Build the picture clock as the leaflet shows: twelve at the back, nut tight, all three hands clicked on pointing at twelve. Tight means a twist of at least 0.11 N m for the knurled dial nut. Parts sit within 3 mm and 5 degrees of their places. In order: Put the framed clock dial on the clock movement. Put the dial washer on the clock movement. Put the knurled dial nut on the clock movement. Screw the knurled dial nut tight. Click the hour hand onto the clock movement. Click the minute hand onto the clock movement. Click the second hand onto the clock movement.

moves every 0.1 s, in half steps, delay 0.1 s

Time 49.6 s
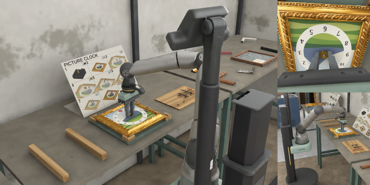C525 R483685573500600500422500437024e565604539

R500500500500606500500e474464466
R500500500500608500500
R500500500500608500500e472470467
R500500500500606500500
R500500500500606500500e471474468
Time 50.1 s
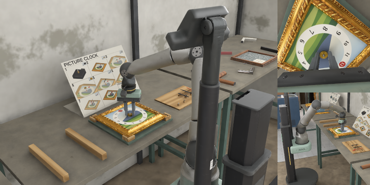C525 R483685573500600500406500535024e557595530

R500500500501608498500
R500500500500600500510e473482474
R500500500500560500507
R502500501500520500500
hold
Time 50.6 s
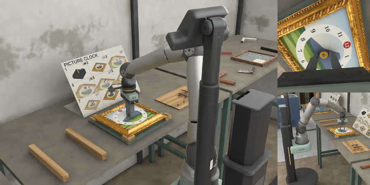C525 R483685573500600500459500591034e551591524

R500500500500492500500
R500500500501452498500
R500500500500412500500e524516525
R500500500500396500500
R502500501500392500500e533526533
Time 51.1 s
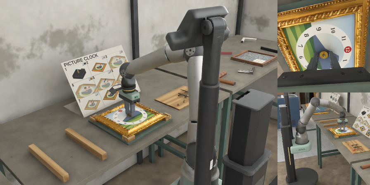C525 R484685573500600500423500564031e555594528

R498500499500392500500
R501502503500394500500e529532536
R500500500500394500500
R500500500500392500500e529538538
R498500499500392500500
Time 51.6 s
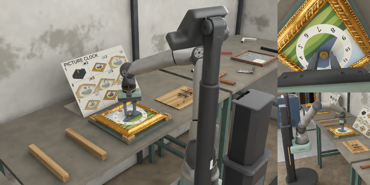C525 R484685573500600500406500466031e564603538

R500502500500394500500e523542535
R500500500501394498500
R502500501501392498500e519544535
R500500500500392500500
R500502500500392500500e514546531
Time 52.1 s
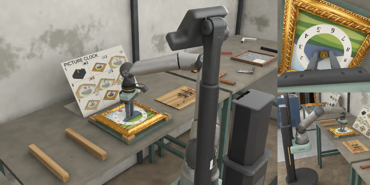C525 R483684573500600500481500402031e570615548

R498502499500392500500
R500502500500394500500e509546528
R500500500500394500500
R500500500500392500500e502542523
R500500500501392498500
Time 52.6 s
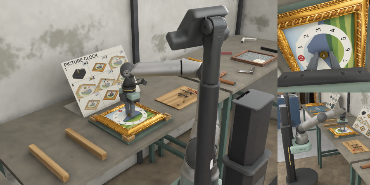C525 R483685573499600500575500434031e572627555

R500500500500394500500e501542521
R498500499500394500500
R500502500500392500500e498542519
R501500498500392500500
R502500501500392500500e497540516
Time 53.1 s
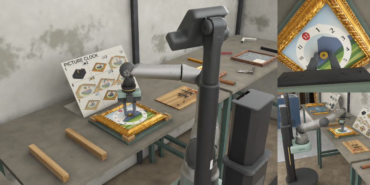C525 R483685573500600499595500532031e572638560

R500500500500392500500
R500502500500402500500
R500500500500440500500e497520507
R500500500500480500500
hold
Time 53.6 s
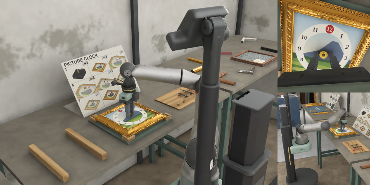C525 R483685573500600500544500590031e571645563

R500500500500500500469
hold
hold
hold
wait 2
R500500500500546500500
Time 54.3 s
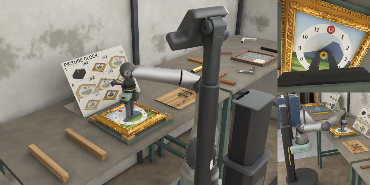C525 R483685573500600500544500590022e571645563

R500500500500592500500e505470489
R500500500500606500500
R500500500500608500500e502464486
R500500500501608498500
R500500500501606498500e501464485
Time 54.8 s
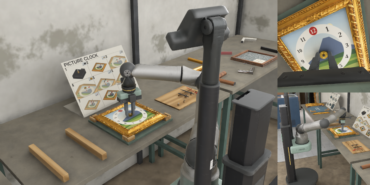C525 R483685573500600500597500524022e572635559

R500500500500608500500
R500500500500608500500e500462482
R500500500500608500500
R500500500500608500500e495460478
R500500500501608498500
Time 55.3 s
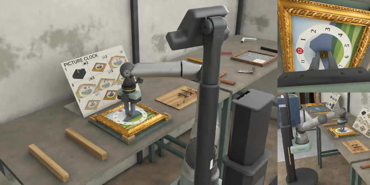C525 R483685573499600500570500428022e572624553

R500500500500606500500e490458475
R500500500500606500500
R500500500500608500500e487458472
R500500500500608500500
R500500500500608500500e481458469
